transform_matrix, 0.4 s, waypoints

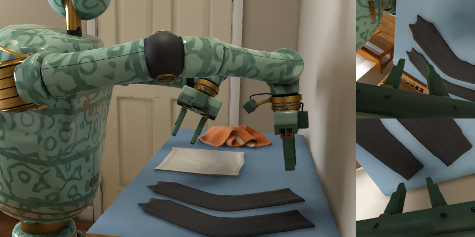R 664 -92 925, 13 -8 -99, 13 99 -7, 40. L 402 26 944, -33 -45 -83, 92 4 -38, 42. Base. Camera 591 -1036 1217, -19 96 -21, 98 19 1
right matrix: -0.983 0.131 0.130 0.664 0.120 0.989 -0.085 -0.092 -0.140 -0.068 -0.988 0.925; gripper: 0.040
left matrix: -0.204 0.923 -0.326 0.402 0.893 0.039 -0.448 0.026 -0.401 -0.382 -0.832 0.944; gripper: 0.042
base: 0.000 0.000 0.000

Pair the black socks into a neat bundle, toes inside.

right matrix: -0.983 0.131 0.130 0.664 0.120 0.989 -0.084 -0.092 -0.140 -0.067 -0.988 0.925
left matrix: 0.175 0.957 -0.232 0.370 0.944 -0.230 -0.235 -0.047 -0.279 -0.178 -0.944 0.947
